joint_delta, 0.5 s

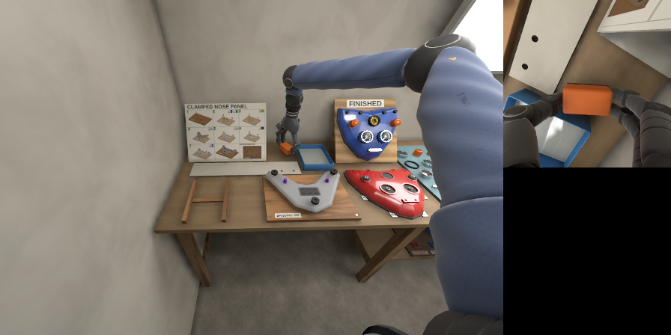R joints 109 34 -121 76 -74 20 113, 919 -349 63, 0 0 -100, 96 29 0, 74, tips 0 -48 176, 15 48 178, -15 48 178. Torso joints 622. Base. Camera 142 -20 598, 76 -13 -64, -17 -99 0

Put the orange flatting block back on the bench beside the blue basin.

R553569465539487513407485t500525495i500479497m500479497 B500500500
